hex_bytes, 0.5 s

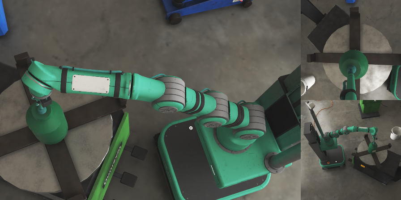R -268 1296 438, -17 99 2, 82 13 56, 40. Camera 2210, 9 93 35, 100 -10 0

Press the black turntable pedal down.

8137E870C7FC8AA7E9000
